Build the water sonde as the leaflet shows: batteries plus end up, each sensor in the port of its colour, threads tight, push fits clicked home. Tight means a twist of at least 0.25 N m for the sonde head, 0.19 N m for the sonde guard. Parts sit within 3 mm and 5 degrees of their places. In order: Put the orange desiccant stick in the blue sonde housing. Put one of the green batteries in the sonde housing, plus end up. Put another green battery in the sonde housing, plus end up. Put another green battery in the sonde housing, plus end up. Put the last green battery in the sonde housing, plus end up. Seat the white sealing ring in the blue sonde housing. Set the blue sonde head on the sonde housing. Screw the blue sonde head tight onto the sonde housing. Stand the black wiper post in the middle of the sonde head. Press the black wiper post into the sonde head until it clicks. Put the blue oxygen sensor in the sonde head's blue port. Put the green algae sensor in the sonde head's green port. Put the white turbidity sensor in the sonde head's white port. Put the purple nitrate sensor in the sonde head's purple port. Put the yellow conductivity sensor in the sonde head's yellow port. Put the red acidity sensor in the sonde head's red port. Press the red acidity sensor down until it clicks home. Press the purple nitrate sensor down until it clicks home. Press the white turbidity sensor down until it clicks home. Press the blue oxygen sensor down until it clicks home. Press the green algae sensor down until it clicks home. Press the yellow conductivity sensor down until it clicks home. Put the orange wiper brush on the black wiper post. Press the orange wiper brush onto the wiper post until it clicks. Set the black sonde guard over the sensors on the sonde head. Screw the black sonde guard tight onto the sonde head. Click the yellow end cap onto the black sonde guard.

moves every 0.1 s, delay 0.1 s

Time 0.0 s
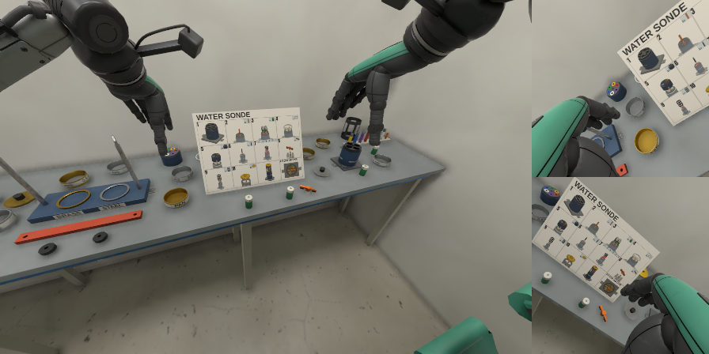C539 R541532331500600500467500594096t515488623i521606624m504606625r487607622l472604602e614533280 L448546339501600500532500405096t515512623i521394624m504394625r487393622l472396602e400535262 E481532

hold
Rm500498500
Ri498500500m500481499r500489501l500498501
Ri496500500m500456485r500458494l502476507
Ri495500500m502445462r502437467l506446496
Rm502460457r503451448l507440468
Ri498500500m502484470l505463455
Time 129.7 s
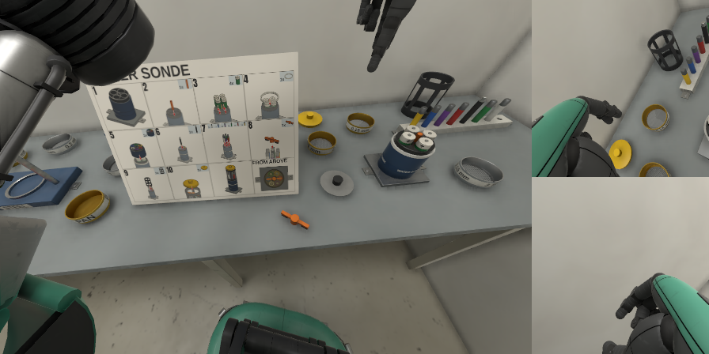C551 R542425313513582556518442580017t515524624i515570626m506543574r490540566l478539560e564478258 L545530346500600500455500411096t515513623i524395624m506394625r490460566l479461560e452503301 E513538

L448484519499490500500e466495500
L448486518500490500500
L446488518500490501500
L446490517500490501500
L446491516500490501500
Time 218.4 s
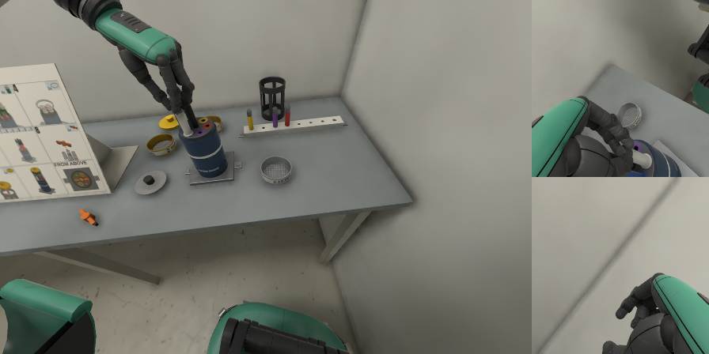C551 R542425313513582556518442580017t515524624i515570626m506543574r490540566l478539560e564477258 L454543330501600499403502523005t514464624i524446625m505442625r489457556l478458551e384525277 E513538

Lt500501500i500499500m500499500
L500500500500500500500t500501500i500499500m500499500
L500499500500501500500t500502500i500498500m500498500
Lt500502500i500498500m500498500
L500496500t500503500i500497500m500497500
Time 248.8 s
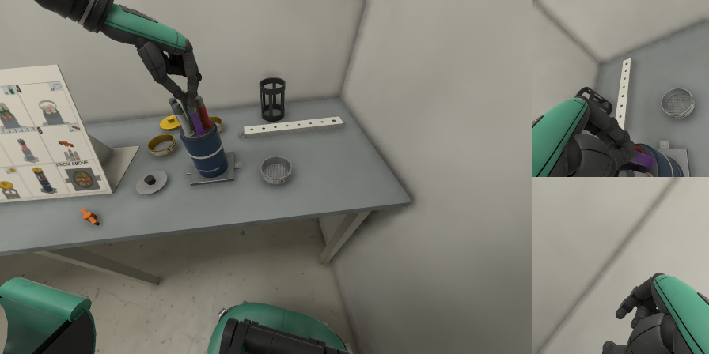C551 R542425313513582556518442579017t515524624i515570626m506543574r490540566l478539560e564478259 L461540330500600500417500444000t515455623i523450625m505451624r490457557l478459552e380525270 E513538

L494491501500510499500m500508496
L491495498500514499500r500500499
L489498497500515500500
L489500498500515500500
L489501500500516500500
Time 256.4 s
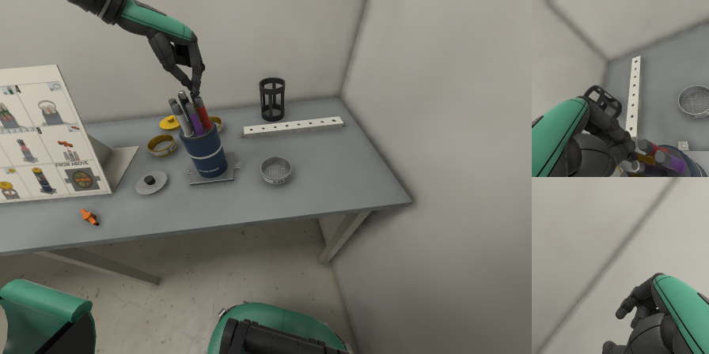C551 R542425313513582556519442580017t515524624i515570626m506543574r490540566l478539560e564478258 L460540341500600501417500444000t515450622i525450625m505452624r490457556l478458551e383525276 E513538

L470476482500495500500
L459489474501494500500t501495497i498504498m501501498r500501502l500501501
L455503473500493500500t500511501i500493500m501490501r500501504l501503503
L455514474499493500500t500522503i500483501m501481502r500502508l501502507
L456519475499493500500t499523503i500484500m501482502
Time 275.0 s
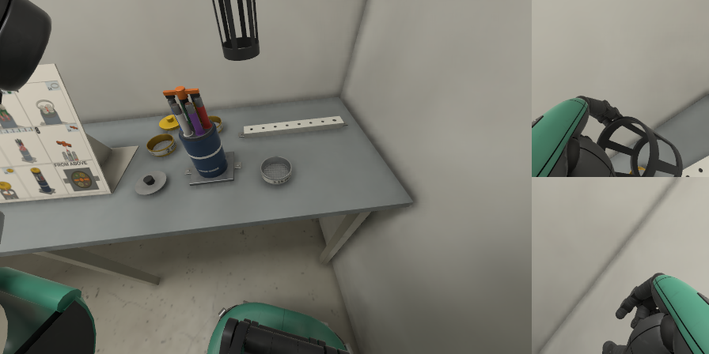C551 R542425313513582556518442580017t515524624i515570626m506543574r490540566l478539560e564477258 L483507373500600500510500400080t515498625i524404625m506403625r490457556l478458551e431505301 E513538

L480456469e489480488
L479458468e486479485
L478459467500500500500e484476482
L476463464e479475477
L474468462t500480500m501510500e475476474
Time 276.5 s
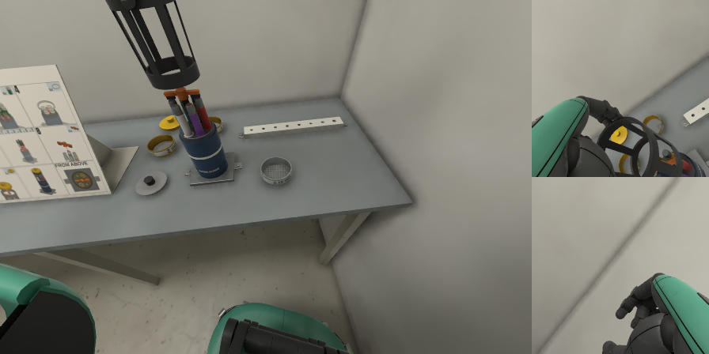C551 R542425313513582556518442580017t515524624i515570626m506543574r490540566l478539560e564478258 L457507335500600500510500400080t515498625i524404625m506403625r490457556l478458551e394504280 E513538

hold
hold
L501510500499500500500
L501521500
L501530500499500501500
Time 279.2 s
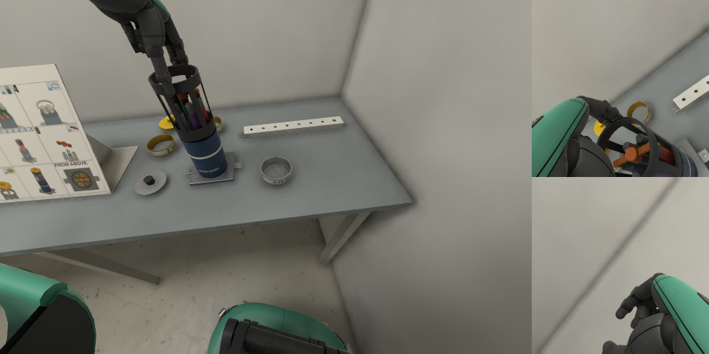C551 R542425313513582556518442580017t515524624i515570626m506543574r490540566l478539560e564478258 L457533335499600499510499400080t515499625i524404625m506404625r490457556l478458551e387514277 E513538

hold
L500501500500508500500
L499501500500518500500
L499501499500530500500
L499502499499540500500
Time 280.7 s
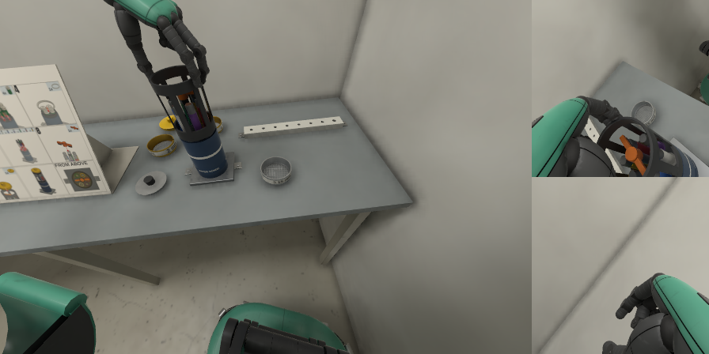C551 R542425313513582556518442580017t515524624i515570626m506543574r490540566l478539560e564478258 L456533336499600501404499526080t515499625i524404625m507404625r490457556l478458551e390520282 E513538

L500498500500512500500
L500496500
hold
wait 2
L500499499t500490500i499506501m500504500
L500500500500499500500t501500500i500499500m500501500
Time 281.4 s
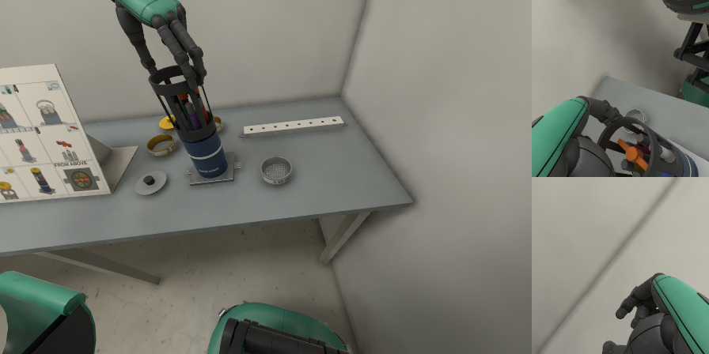C551 R542425313513582556518442580017t515524624i515570626m506543574r490540566l478539560e564477258 L456533335499600502409499541080t516499625i524404625m507404626r490457556l478458551e394518286 E513538

L500500500t500501500m500499500
L500498500499499500500t500501500i500499500m500498500
L501490500499490500500t500502500i500498500m500498500
L503482500499481499500t500502500i500497500m500497500
L508484498499478499500t500510499i500493499m500493500r500500503l500501503
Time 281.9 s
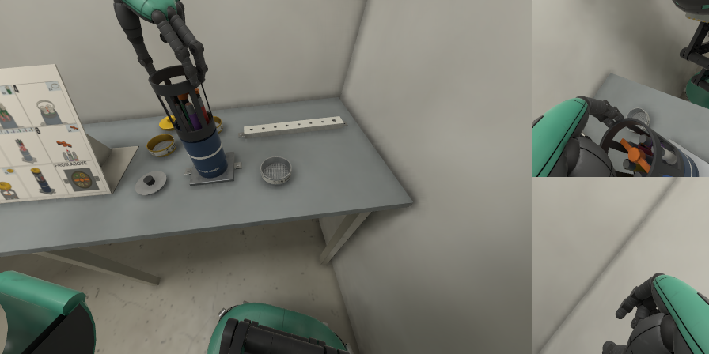C551 R542425313513582556518442580017t515524624i515570626m506543574r490540566l478539560e564478258 L457530336499600501405499532086t516502624i524401625m507401626r490457556l478458551e393518285 E513538

L515492495500480500500t500510499r500501504
L521499497500482500500r500502507l501502506
L523502500500484500500m499498500l501501503
L516510501500490500500r500499503
L507516500500496500500r500500502l500500502e496502494
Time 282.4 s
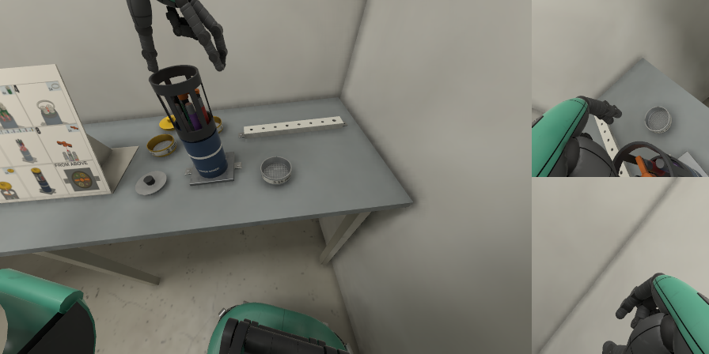C551 R542425313513582556518442580017t515524624i515570626m506543574r490540566l478539560e564478258 L465528335500600500400500500096t516512623i524395624m506394626r490459563l479460556e391517283 E513538

L500513499t499500500r500500502e495502495
hold
L500500499r500501501l500500502
Lr500501501
hold
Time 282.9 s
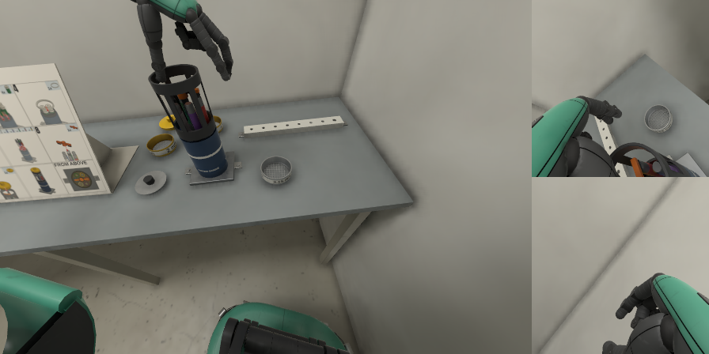C551 R542425313513582556518442580017t515524624i515570626m506543574r490540566l478539560e564477258 L466532335500600500400500499096t515512623i524395624m506394626r490460565l478461559e390518282 E513538

hold
L496500514
L496500528
L510500535
L528501530
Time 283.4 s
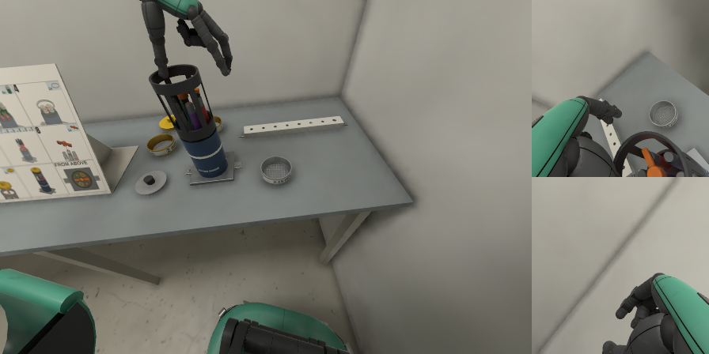C551 R542425313513582556518442580017t515524624i515570626m506543574r490540566l478539560e564477258 L465532342500600499400500499096t518511624i524395624m506394626r490460566l478461559e393517284 E513538

L540501511t495502499
L543501489t491502499e512493508
L533500468t488499500
L518499455t487494501
L496499452t490490503
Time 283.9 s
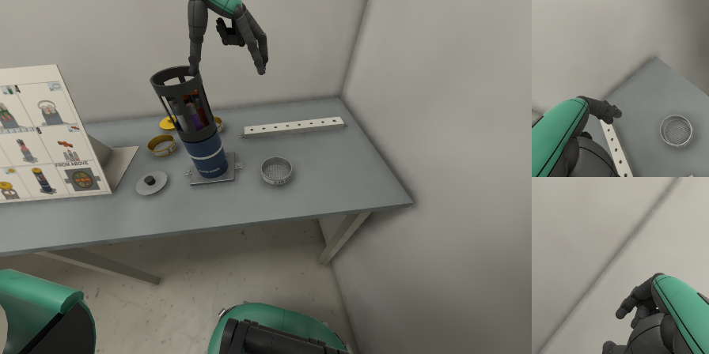C551 R542425313513582556518442580017t515524624i515570626m506543574r490540566l478539560e564478258 L482533339500600500400499498096t516520620i524395624m506394626r490460566l478461559e401515291 E513538

L477499457t496489504
L460500473t502489504
L452500492t506492503
L455500515t508496502e488505486
L466500534t509500501e501500501
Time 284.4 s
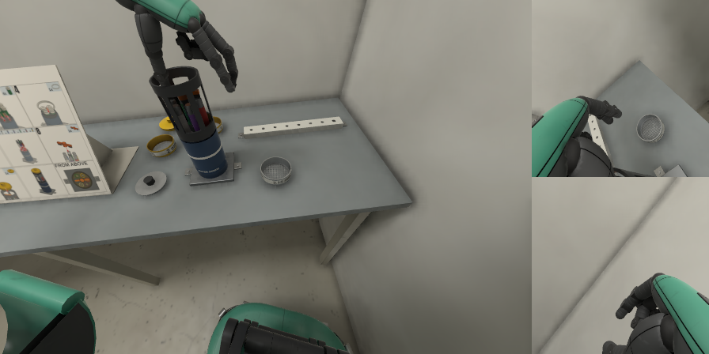C551 R542425313513582556518442580017t515524624i515570626m506543574r490540566l478539560e564478258 L467533326500600500400500499096t507505624i524395624m506394626r490460566l478461559e387520279 E513538

L486501545t510505500e514494517
L505502548t508510499e525492528
L526501540t504512497e531490529
L540501527t498513496
L547500505t492512496
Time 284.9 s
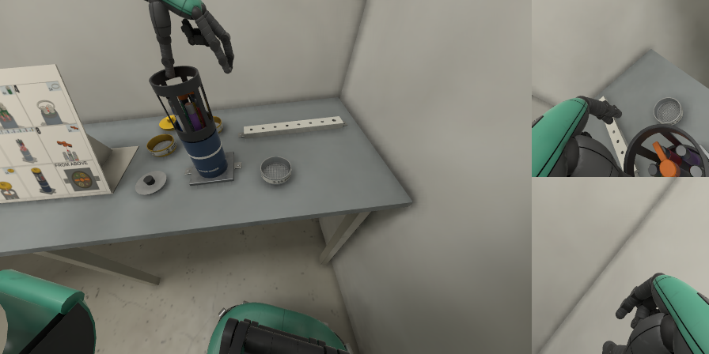C551 R542425313513582556519442580017t515524624i515570626m506543574r490540566l478539560e564478258 L467533346500600499400500499096t525508625i524395624m506394626r490460566l478461559e395517287 E513538

L546499484t489508497
L534498465t487503499
L518499453t490497501e484499485
L494499452t493493503
L474499459t498491504
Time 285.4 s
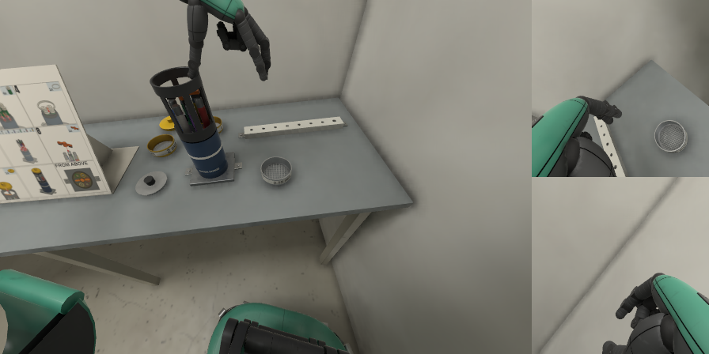C551 R542426313513582556518442580017t515524624i515570626m506543574r490540566l478539560e564478258 L482533333500600500400500499096t511522619i524395624m506394626r490460566l478461559e398516289 E513538

L458500477t502491504
L452501496t505492503
L456501518t508495503
L467501535t510499502
L487501546t512505500e516494519
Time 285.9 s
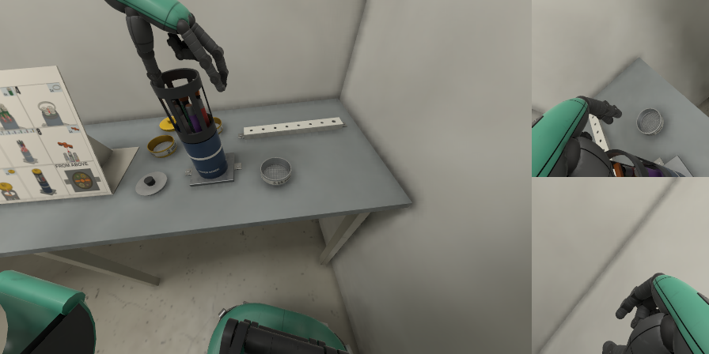C551 R542426313513582556519442580017t515524624i515570626m506543574r490540566l478539560e564478258 L461533332500600500400500499092t510501625i524395624m506394626r490460566l478461559e387520279 E513538

L507502549t510510498e526490528
L528501540t505513497e532489529
L542501525t498513496e531491526
L548500503t493511496e522493516
L545500482t490506498e510496507
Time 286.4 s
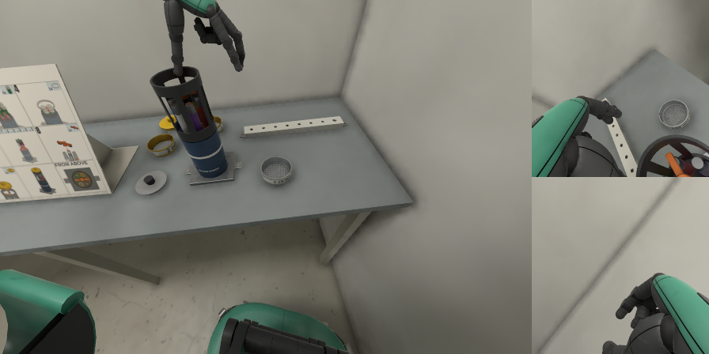C551 R542425313513582556518442580017t515524624i515570626m506543574r490540566l478539560e564477258 L473533347500600499400500498096t526514622i524395624m506394626r490460566l478461559e399516289 E513538

L531498463e495498496
L514499453t492496501e482502486
L490499453t493492503e472504476
L471500461t497491503
L457500479t501490504
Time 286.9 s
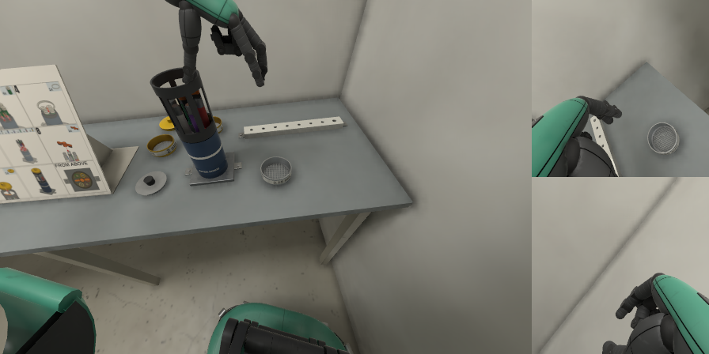C551 R542425313513582556518442580017t515524624i515570626m506543574r490540566l478539560e564478258 L479533328500600501400500499096t509518620i524395624m506394626r490460566l478461559e395515286 E513538

L452501499t505492504
L457502521t509495503
L469501537t510499501
L490501547t511506500
L509501548t508510498e527490529
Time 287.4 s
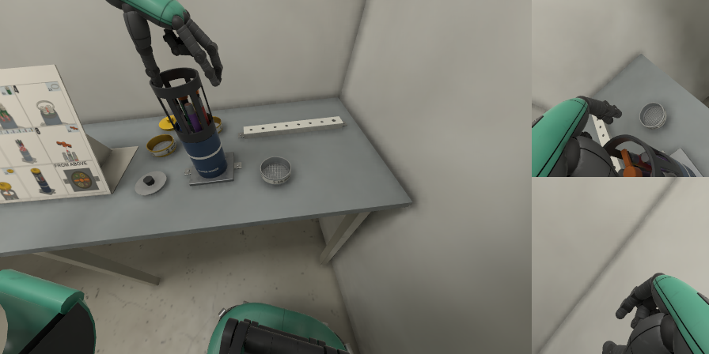C551 R542425313513582556519442580017t515524624i515570626m506543574r490540566l478539560e564478258 L461533337500600499400500499092t517501626i524395624m506394626r490460566l478461559e389519282 E513538

L530501538t503513497e531488528
L543501523t497513496
L548500500t492512496
L544499480t490507498
L529499462t488501499
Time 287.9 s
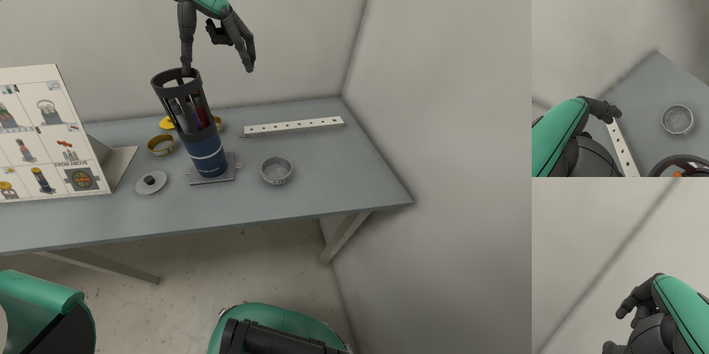C551 R542425313513582556518442580017t515524624i515570626m506543574r490540566l478539560e564477258 L478534345500600499400500498096t523518621i524395624m506394626r490460566l478461559e401515291 E513538

L511499452t491496501e481500483
L488499453t492494502
L471499463t498492503
L464500491t502492504
L466499515499499500500t506493503
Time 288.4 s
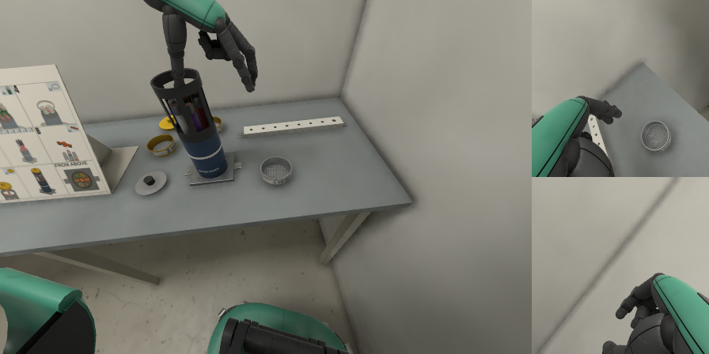C551 R542425313513582556518442580017t515524624i515570626m506543574r490540566l478539560e564478258 L475533326500600501400500499096t507515621i524395624m506394626r490460566l478461559e391517283 E513538

L478492524499493500500t506496502
L489484519500487500500t504500501
L487484509500482500500t502502500
L478491502501480500500
L474499502500480500500t501501500
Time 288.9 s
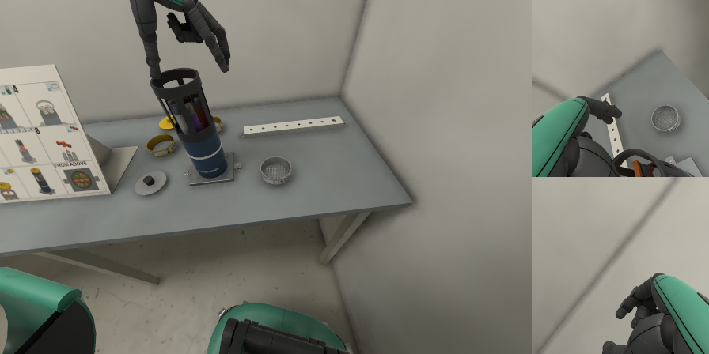C551 R542425313513582556519442580017t515524624i515570626m506543574r490540566l478539560e564478258 L464529334500600499402500480096t514511623i524395624m506394626r490460566l478461559e388518280 E513538

L477504505500481500500
L486512506500486501500
L495518504500492501500t500497501i499506501m500503500
L500515502500496500500t500494501i499509501m500505499
Lm500504500
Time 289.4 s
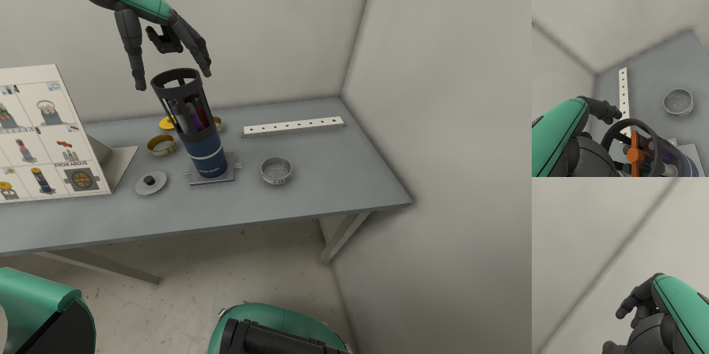C551 R542425313513582556518442580017t515524624i515570626m506543574r490540566l478539560e564478258 L457534336500600500410500457096t515511624i524399625m506395626r490460566l478461559e382521273 E513538

Lt500495500i500505500m500505500
L500499499500501500500t500494500i500505500m500505500
Lt500494500i500502500m500505500
L500499500500500500500t500497500i501500500m500505500
Lt500499500m500505500
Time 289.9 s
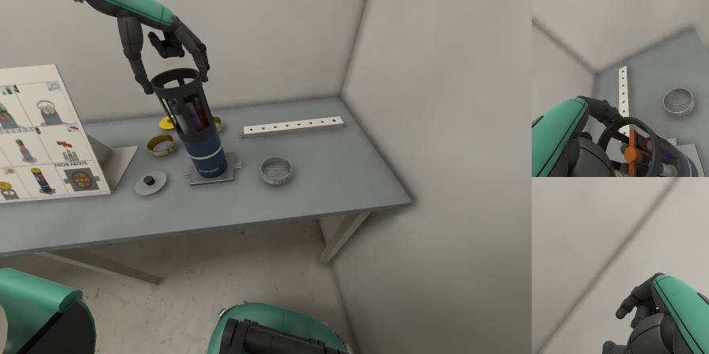C551 R542425313513582556518442580017t515524624i515570626m506543574r490540566l478539560e564478258 L457535336500600500410500456084t516503624i524404625m506404625r490460566l478461559e382521272 E513538

Lm500505500
Lt499494501i499503501m500501500
Lt500487501i499507501m500504500r500500498l501500499
L500500499500501500500t500480501i499509501m500507500r500500497l501500497
Lt500479501i500510501m500509500r500500497
Lr500500497l501500497
Lr500500497
Lr500500497l500500498
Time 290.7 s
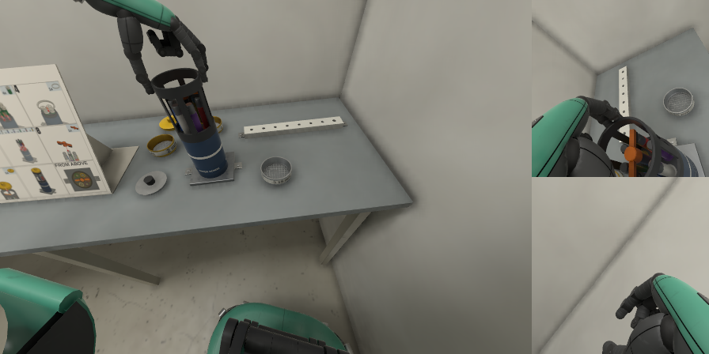C551 R542425313513582556518442580017t515524624i515570626m506543574r490540566l478539560e564478258 L457534336500600500410500457080t516501624i524405626m506406625r490460562l479461556e382522272 E513538

L500500500500504500500t500479500i499511500m500509499r500500497l500500498e502496500
L500500500500512500500
L501500500500519500500i499511501m500510500r500499498l500499498
L501499500500521500500
L501499500500521500500
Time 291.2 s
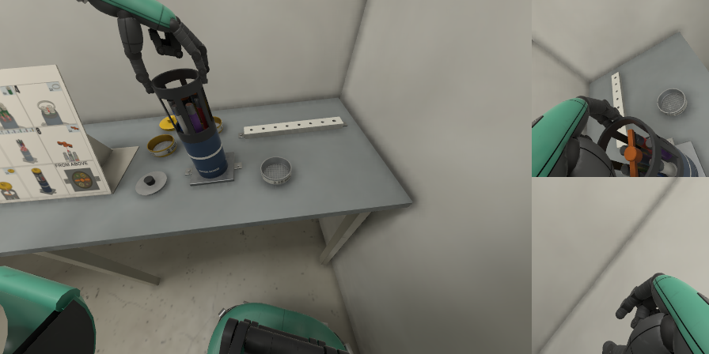C551 R542425313513582556518442580017t515524624i515570626m506543574r490540566l478539560e564478258 L457535336500600500405500469080t516501624i523405625m505406625r491460559l479460553e383521274 E513538

L500500499500521500500t498478500r499499499l500499499
L501499499500522500500
L501499499500522500500t495479500i501511501m502509499r500499499l500499499
L500500499500519500500
L500499499500514500500t494478500r500499499
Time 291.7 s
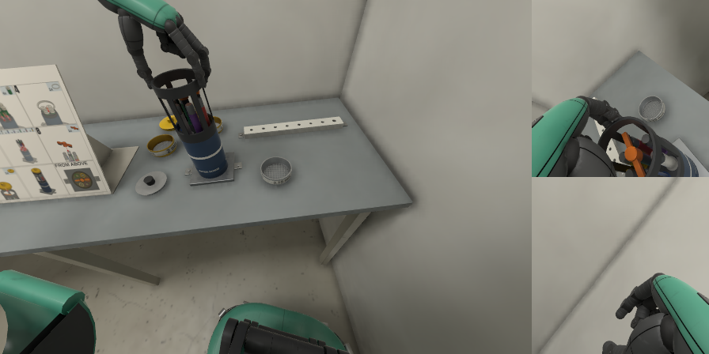C551 R542425313513582556518442580017t515524624i515570626m506543574r490540566l478539560e564478258 L457535336500600500400500509080t519501624i523405625m505406625r490459557l478458552e389520281 E513538

L500499499500510500500
L500500500500496500500t489479500r499499499
hold
hold
Lt496479500
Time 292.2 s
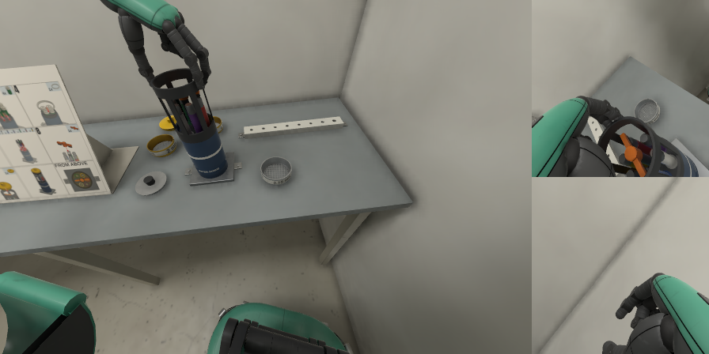C551 R542425313513582556518442580017t515524624i515570626m506543574r490540566l478539560e564478258 L457535336500600500401500510080t515500624i525406625m506406625r490458556l478458551e388520281 E513538

hold
Lt498489500i500505500m501505500
Lt499500500i499500500m499500500
Lt500501500i500499500m500499500
Lt499501500i500498500m500498500
L500492500t500501500i500498500m500498500
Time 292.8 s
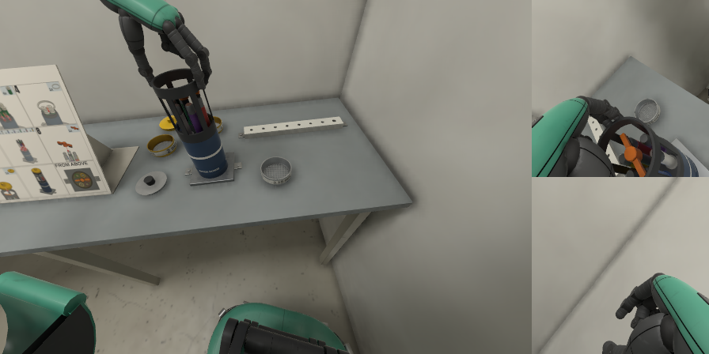C551 R542425313513582556518442580017t515524624i515570626m506543574r490540566l478539560e564478258 L457535336500600500401500511083t515503624i524404625m506404625r490457556l478458551e388520281 E513538

L500478500t500502500i500497500m500497500
L496468505500495500500t500508500i500493500m500492500r500500503l501502502
L489467513500485500500t500509499i500492499m501491500r500501504l500501503
L482477521500475500500t500490500i499509500m501508500r500502509l501502508
L477492526500470500500t501485501e494497492
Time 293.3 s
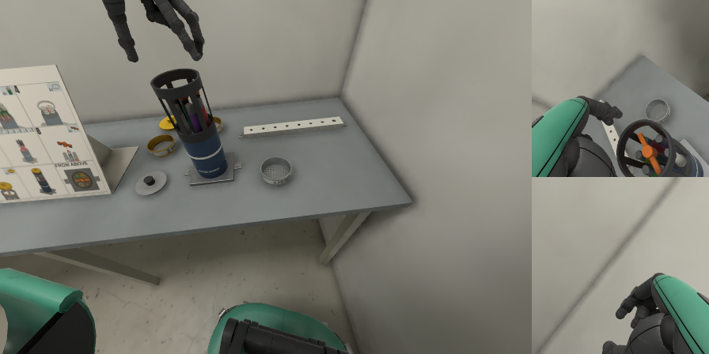C551 R542425313513582556518442580017t515524624i515570626m506543574r490540566l478539560e564478258 L454523340500600500400500498096t514511623i525396625m506396625r490458559l478460554e391517283 E513538

L475507529500468501500i499512500m500512500e491499489
L476515529500467501500t500490500i500509500m500510500l500500501
L476519529501467501500t500488500i500512500m500512500
L476522529501467500500t500488500i500511500m500512500
L476525529501467500500t500490500i500511500m500512500
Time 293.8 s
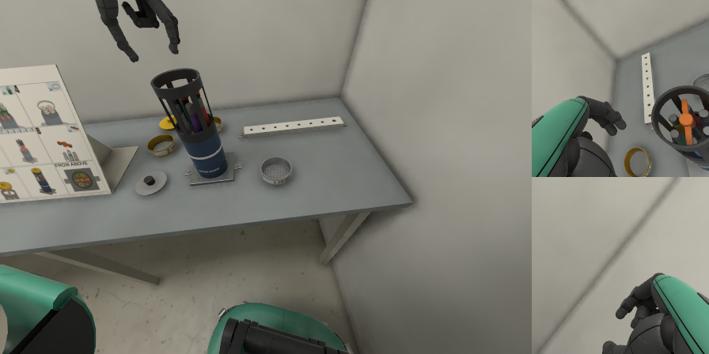C551 R542425313513582556518442580017t515524624i515570626m506543574r490540566l478539560e564478258 L442528354500600499417500445055t515488625i524418626m506417625r490460566l478461559e387517278 E513538

L476528529501467500500t500491500i500510500m500511500
L476529528501467501500t500497499i500503499m500502499
L476531528500467501500t500501500i500502500m500501500
L477532529500467501500t500498500i500502500m500502500
L477534529501467501500t500494500i500504500m500504500e502502505
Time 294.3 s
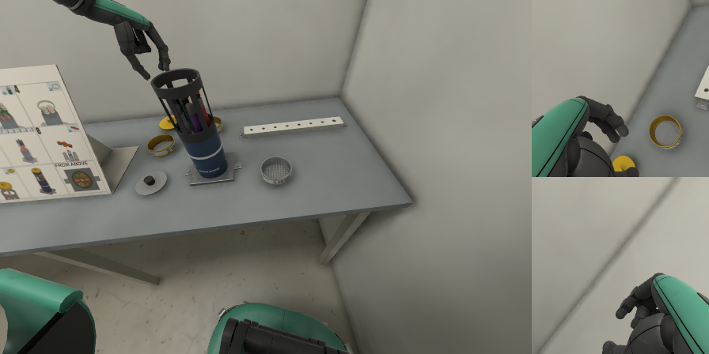C551 R542425313513582556518442580017t515524624i515570626m506543574r490540566l478539560e564478258 L430542369500600499461499408038t515480624i524427625m506427625r490460566l478461559e384521276 E513538

L477535529501467501500t500499500i500502500m500501500e505501507
L476536529501467501500t500497500i500502500m500502500
L476539529500467501500t500501500i500499500m500500501
L476541528500467501500i500499500
L477542527501468501500i500499500
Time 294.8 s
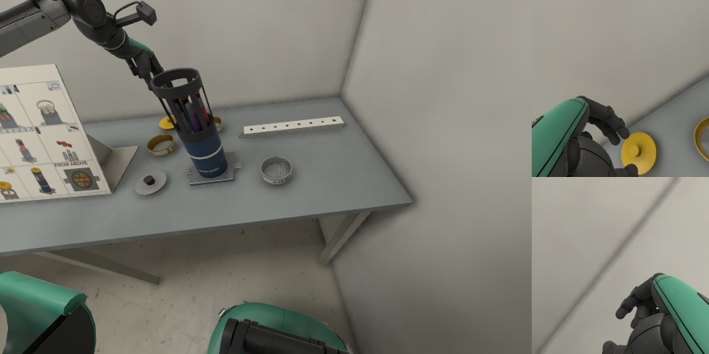C551 R542425313513582556518442580017t515524624i515570626m506543574r490540566l478539560e564478258 L418560384500600499517499401031t515476624i524430625m506430626r490460566l478461559e388522281 E513538

L479542526501470501500m500500499
L483539522501476501500
L489534515500483501500e519506516
L494524508500490500500
hold
